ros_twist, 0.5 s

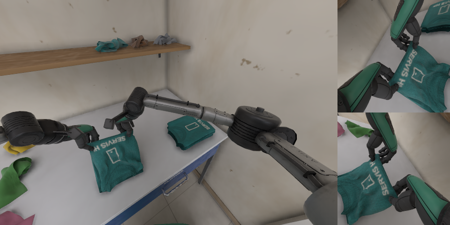R 452 159 972, -4 -7 -100, 53 84 -8, 3, tips 17 41 123, 21 61 126, 4 58 126, -13 52 122, -27 53 109. L 394 288 970, -9 0 -100, -99 14 9, 4, tips 17 -42 122, 22 -62 126, 4 -61 125, -13 -55 121, -27 -57 110. Base. Head -3 36. Camera 118 -4 1366, 77 -4 -64, -5 -100 0

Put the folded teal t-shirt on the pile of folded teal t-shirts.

right_twist: {linear: {x: -0.041, y: -0.001, z: 0.084}, angular: {x: 0.04, y: -0.04, z: -0.12}}
right_gripper: {position: 0.000}
right_thumb: {thumb_x: 0.000, thumb_y: 0.000, thumb_z: 0.000}
right_index: {index_x: 0.000, index_y: 0.000, index_z: 0.000}
right_middle: {middle_x: 0.000, middle_y: 0.000, middle_z: 0.000}
right_ring: {ring_x: 0.000, ring_y: 0.000, ring_z: 0.000}
right_little: {little_x: 0.000, little_y: 0.000, little_z: 0.000}
left_twist: {linear: {x: -0.021, y: 0.004, z: 0.084}, angular: {x: -0.02, y: -0.04, z: -0.12}}
left_gripper: {position: 0.000}
left_thumb: {thumb_x: 0.001, thumb_y: -0.003, thumb_z: -0.001}
left_index: {index_x: 0.000, index_y: 0.000, index_z: 0.000}
left_middle: {middle_x: 0.000, middle_y: 0.000, middle_z: 0.000}
left_ring: {ring_x: 0.000, ring_y: 0.000, ring_z: 0.000}
left_little: {little_x: 0.000, little_y: 0.000, little_z: 0.000}
cmd_vel: {linear: {x: 0.000, y: 0.000}, angular: {z: 0.000}}
head: {pan: 0.00, tilt: 0.00}
